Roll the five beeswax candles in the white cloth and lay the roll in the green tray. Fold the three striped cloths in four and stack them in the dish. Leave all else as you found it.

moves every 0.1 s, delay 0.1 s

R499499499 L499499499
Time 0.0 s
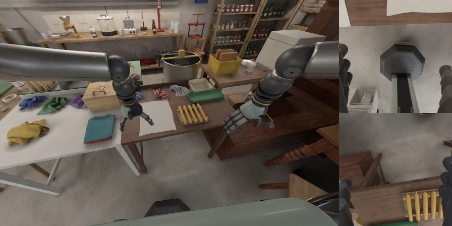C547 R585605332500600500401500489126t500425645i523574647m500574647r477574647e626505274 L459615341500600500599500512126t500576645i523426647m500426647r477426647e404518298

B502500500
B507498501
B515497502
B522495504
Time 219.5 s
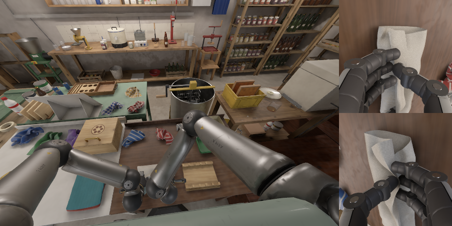C547 R496688301494587550511550414000t500495643i523503644m500511647r477504645e528581317 L462689296494587550489450586000t500505642i523497644m500489647r477496644e402594292

R501501496495500500500 L502501496495500500500
R501501496495500499500e516500506 L501501496495500499500
R500501496495500499500e518504505 L501500497496501499500
R501502497496500500500e516504504 L502500498496501500500
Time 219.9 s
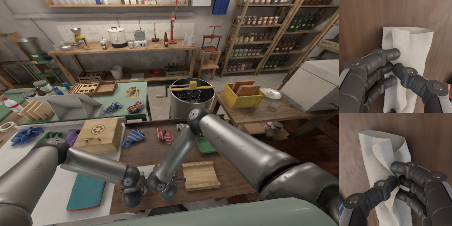C547 R496689300495590543511543411000t500495643i523503644m500511647r477504645e533581319 L462690295495590543489456589000t500505642i523497644m500489647r477496644e401592292

R501501498497500500500e510501503 L501500498497500500500
L500500498498499500500
hold
hold
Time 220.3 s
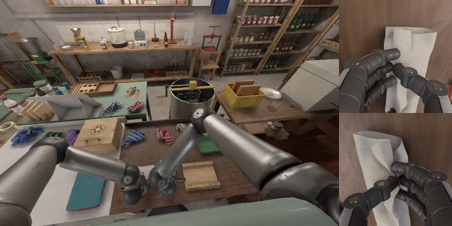C547 R496690299495591540511541409000t500495643i523503644m500511647r477504645e535582319 L462690294495591540489460591000t500505642i523497644m500489647r477496644e400592292

L501499499
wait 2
Rt500501499i500504501m500496498r500503501 Lt500501500i500496501m500504498r500496501
Rt500492501i500510502m500502499r500510502 Lt500509502i500489502m500497499r500490502
Rt500485502i500515502m500507499r500514502 Lt500515503i500485502m500492499r500486502
Rt500484502m500508500r500513501 Lt500515503i500487502r500488502
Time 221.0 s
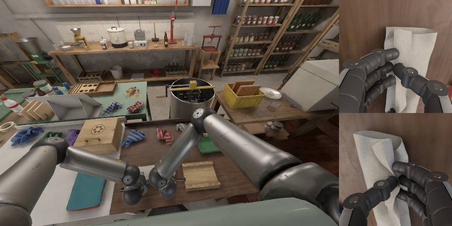C547 R496690299495591540511541409002t500492643i523509645m500512646r477509646e535582319 L462690294495591540489459591001t500508643i523492645m500490646r477491645e400592292

Ri500508501 Li500492501m500493501
Rt500494500
Rt500498500m500501500
Lt500501500
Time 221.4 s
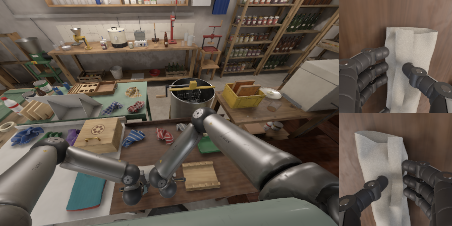C547 R496690299495591540511541409022t500479645i523519647m500519647r477519646e536582319 L462690294495591540489459591022t500521645i523481647m500481647r477482647e400592292

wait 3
R501499500499500500500 L501498500499500500500
R501498500497500500500 L501497501498500500500
R502496501496500500500 L500496501496500500500
R502495502495501499500 L500495502495501499500
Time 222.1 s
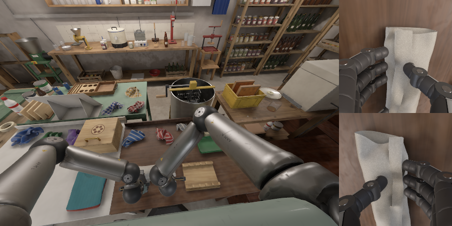C547 R496689300495593537511537408022t500479645i523519647m500519647r477519646e538580321 L462689295495593537489463592022t500521645i523481647m500481647r477481647e400591292

R501494502493501499500 L500494503494501499500
R501494503493500499500 L499494503493500500500
R501494503493500499500 L500494503492500500500
R502494503492500499500 L500494503492500499500
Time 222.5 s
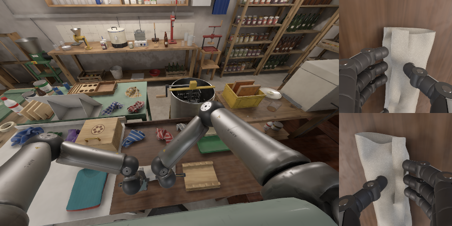C547 R497687301497596527511528405022t500479645i523519647m500519647r477519646e543575323 L462687296497596527489473596022t500521645i523481647m500481647r477481647e397587293

R501494502493500500500 L499494503493500499500
R501494502494500500500 L499494502494500500500
R501495501496500500500 L500496501496500500500
R501497501497500500500 L501497501497500500500
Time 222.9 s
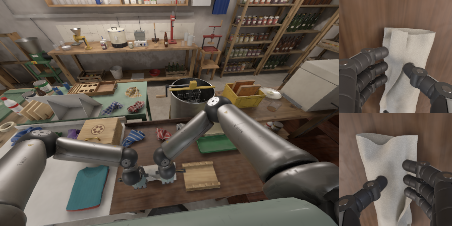C547 R497684302497598519511519402022t500479645i523519647m500519647r477519646e548572325 L461685297498598518489481598022t500521645i523481647m500481647r477481647e396583293

hold
L501499499500500500500
hold
L500499499
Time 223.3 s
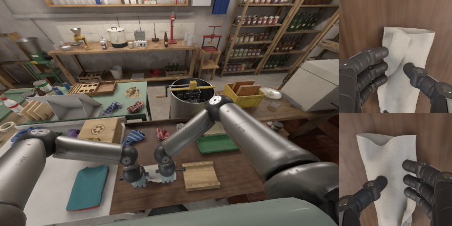C547 R497684302498599517512517402022t500479645i523519647m500519647r477519646e549572325 L461684297498598517489483598022t500521645i523481647m500481647r477481647e396583294

hold
Rt500498500i500503500m500502500r500502500
R501499499t500495500i500506500m500506500r500505500
R501498500499500500500t500491500i500509500m500509500r500509500 L500499500
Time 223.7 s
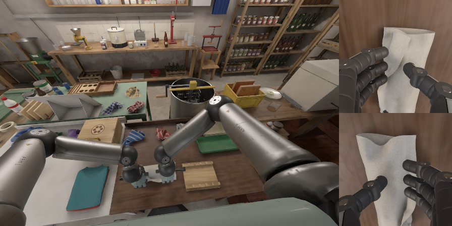C547 R497684302498599517512517402025t500478645i523521647m500520647r477521646e549572325 L461684297498598517489483598022t500521645i523481647m500481647r477481647e396583294

Rt500489500i500511500m500511500r500511500 L499500501499500500500
R502498500499500500500t500487500i500512500m500512500r500512500 L498500503
R502497500498500499500t500487500i500512500m500512500r500512500 L498499503499500500500
R502496501t500487500i500512500m500512500r500512500 L498499503
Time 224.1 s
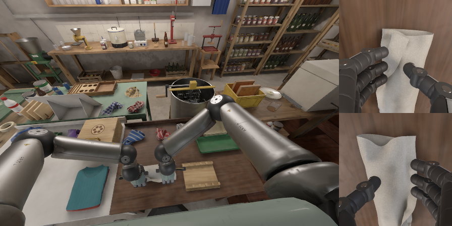C547 R497683303498599515512515402050t500466645i523533647m500533647r477533646e550571326 L460684299498599516489484598022t500521645i523481647m500481647r477481647e395582293

R502497502498500500500t500487500i500512500m500513500r500512500 L498500504499500499500
R502497501t500487500i500513500m500513500r500512500 L498501504498500499500
R502497501499500500500t500487500i500513500m500513500r500512500 L498502502498499500500
R503497501498500500500t500487500i500513500m500512500r500513500 L499503500498499500500
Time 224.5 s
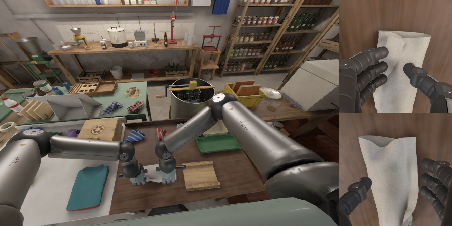C547 R498682304499599513512513401079t500452645i523548647m500548647r477547647e552570326 L459685300499599513488487598022t500521645i523481647m500481647r477481647e393582292

R503497501498500500500t500486500i500512500m500512500r500513500 L500504498498500500500
R503497500498500500500t500487500i500512500m500512500r500512500 L501504497
R502497500498500500500t500489500r500509500 L502503496499500500500e502499502
R502497501t500492500 L502502495498500500500
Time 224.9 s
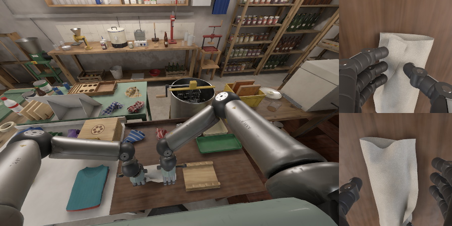C547 R499681304499600509512509401106t500438645i523562647m500562647r477561647e554569327 L459687299499599511488489599022t500521645i523481647m500481647r477481647e394582292

R503497501499500499500 L501501495
R503497501498500499500t500499500 L501501494499500500500
R502496501498500500500 L501500494
R502496501498500500500 L501501494499500500500
